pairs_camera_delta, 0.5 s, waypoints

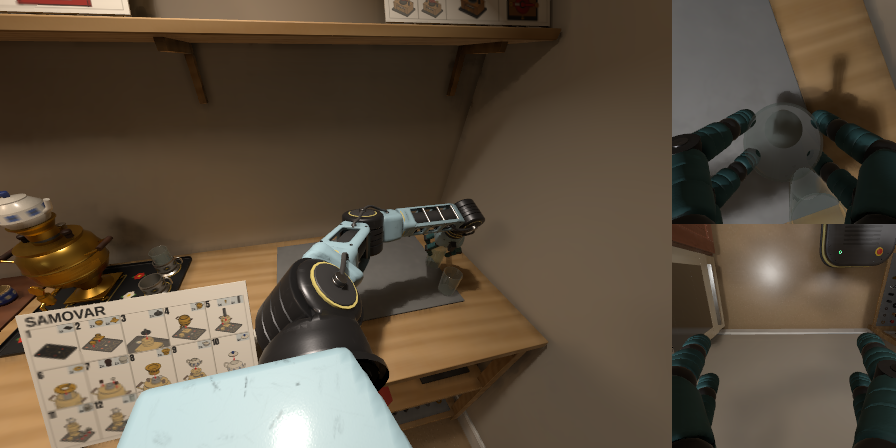R 371 492 -258, 0 81 59, -21 -57 79, 112, tips 19 -66 131, 19 66 131, -19 66 131, -19 -66 131. L 360 88 786, 6 50 86, 99 7 -11, 42, tips 19 28 130, 19 -30 131, -19 -28 131, -19 28 131. Base. Head 78 36. Camera 1456, 0 -81 -59

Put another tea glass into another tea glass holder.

R: position x=-1 y=-1 z=+0 rotation rx=+0.0 ry=+0.0 rz=-0.1 | L: position x=-203 y=-47 z=+5 rotation rx=-0.3 ry=-2.3 rz=-1.3 grip=-14 thumb thumb_x=+0 thumb_y=-14 thumb_z=-4 index index_x=+0 index_y=+23 index_z=-7 middle middle_x=+0 middle_y=+21 middle_z=-6 ring ring_x=+0 ring_y=-20 ring_z=-6 | base forward=+0 left=+0 turn_left=+0.0
